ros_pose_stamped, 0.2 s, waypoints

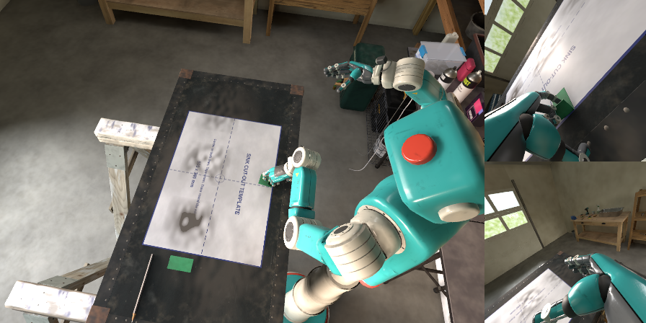R 347 -105 1482, 29 86 -42, 92 -37 -11, 63, tips 10 -8 81, 14 69 82, 3 70 83, -8 70 80, -19 69 68. L 324 32 1144, -9 -10 -99, -65 -75 13, 40, tips 10 2 75, 9 -67 75, 4 -29 49, -7 -26 43, -14 -26 39. Camera 20 430 2035, 41 -33 -85, -58 -81 4
right_pose: {position: {x: 0.3469, y: -0.1052, z: 1.4815}, orientation: {x: -0.712, y: -0.449, z: -0.420, w: 0.339}}
right_gripper: {position: 0.0634}
right_thumb: {thumb_x: 0.0098, thumb_y: -0.0076, thumb_z: 0.0813}
right_index: {index_x: 0.0139, index_y: 0.0694, index_z: 0.0821}
right_middle: {middle_x: 0.0026, middle_y: 0.0698, middle_z: 0.0827}
right_ring: {ring_x: -0.0083, ring_y: 0.0701, ring_z: 0.0803}
right_little: {little_x: -0.0186, little_y: 0.0686, little_z: 0.0676}
left_pose: {position: {x: 0.3241, y: 0.0324, z: 1.1442}, orientation: {x: 0.935, y: -0.349, z: -0.022, w: 0.062}}
left_gripper: {position: 0.0395}
left_thumb: {thumb_x: 0.0104, thumb_y: 0.0016, thumb_z: 0.0753}
left_index: {index_x: 0.0092, index_y: -0.0671, index_z: 0.0753}
left_middle: {middle_x: 0.0042, middle_y: -0.0286, middle_z: 0.0491}
left_ring: {ring_x: -0.0067, ring_y: -0.0261, ring_z: 0.0431}
left_little: {little_x: -0.0143, little_y: -0.0256, little_z: 0.0395}

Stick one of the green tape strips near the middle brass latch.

right_pose: {position: {x: 0.3479, y: -0.1049, z: 1.4814}, orientation: {x: -0.712, y: -0.449, z: -0.420, w: 0.338}}
left_pose: {position: {x: 0.3217, y: 0.0315, z: 1.1428}, orientation: {x: 0.935, y: -0.348, z: -0.027, w: 0.070}}
left_gripper: {position: 0.0463}
left_thumb: {thumb_x: 0.0106, thumb_y: 0.0038, thumb_z: 0.0775}
left_index: {index_x: 0.0112, index_y: -0.0741, index_z: 0.0773}
left_ring: {ring_x: -0.0067, ring_y: -0.0261, ring_z: 0.0422}
left_little: {little_x: -0.0135, little_y: -0.0255, little_z: 0.0379}
